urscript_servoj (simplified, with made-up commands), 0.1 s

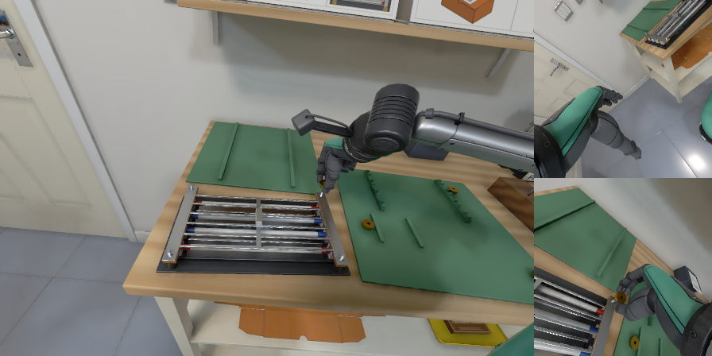R joints 140 83 -118 133 61 -83 76, 481 -312 892, 1 -1 -100, 90 -43 1, 17, tips 15 31 124, 23 63 125, 6 64 125, -10 43 55, -22 42 51. L joints 111 125 -60 131 123 -83 -18, 304 386 1011, 0 1 -100, -86 50 1, 96, tips 15 12 123, 21 -106 124, 4 -106 125, -13 -107 122, -28 -104 102. Torso joints 141. Base. Head -22 25. Camera 202 -35 1187, 70 -35 -63, -37 -92 10
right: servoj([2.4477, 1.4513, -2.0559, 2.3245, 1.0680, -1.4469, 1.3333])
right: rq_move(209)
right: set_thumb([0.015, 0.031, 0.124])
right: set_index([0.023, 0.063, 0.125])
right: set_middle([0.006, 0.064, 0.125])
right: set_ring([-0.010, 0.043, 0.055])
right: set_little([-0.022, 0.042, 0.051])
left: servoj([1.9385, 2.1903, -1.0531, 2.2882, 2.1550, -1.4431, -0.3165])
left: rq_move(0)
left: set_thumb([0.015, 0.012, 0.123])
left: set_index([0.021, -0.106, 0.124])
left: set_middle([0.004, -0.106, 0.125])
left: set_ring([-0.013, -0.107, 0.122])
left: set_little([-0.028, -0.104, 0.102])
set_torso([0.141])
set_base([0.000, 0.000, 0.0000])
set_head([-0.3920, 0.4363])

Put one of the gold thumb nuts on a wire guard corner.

right: servoj([2.4478, 1.4529, -2.0549, 2.3361, 1.0589, -1.4507, 1.3430])
right: rq_move(248)
right: set_thumb([0.016, 0.042, 0.121])
right: set_index([0.023, 0.057, 0.123])
right: set_middle([0.007, 0.058, 0.123])
right: set_ring([-0.010, 0.044, 0.055])
set_base([0.000, 0.000, 0.0003])
set_head([-0.3895, 0.4347])
